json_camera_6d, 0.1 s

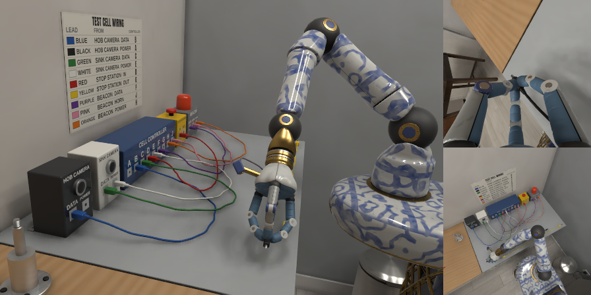R 89 170 678, -22 85 -48, 11 51 86, 2, tips 0 -6 141, 10 2 143, -11 2 143. Base. Camera 433, 7 -95 -32
{"arm": {"position": [0.089, 0.170, 0.678], "rotation": [-0.970, -0.134, 0.205, 0.110, 0.506, 0.855], "gripper": 0.002, "thumb": [0.000, -0.006, 0.141], "index": [0.010, 0.002, 0.143], "middle": [-0.011, 0.002, 0.143]}, "base": [0.000, 0.000, 0.000]}

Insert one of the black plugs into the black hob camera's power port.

{"arm": {"position": [0.079, 0.160, 0.679], "rotation": [-0.952, -0.157, 0.264, 0.148, 0.519, 0.842], "gripper": 0.022, "thumb": [0.000, 0.009, 0.131], "index": [-0.023, -0.009, 0.115], "middle": [0.022, -0.009, 0.116]}, "base": [0.000, 0.000, 0.000]}
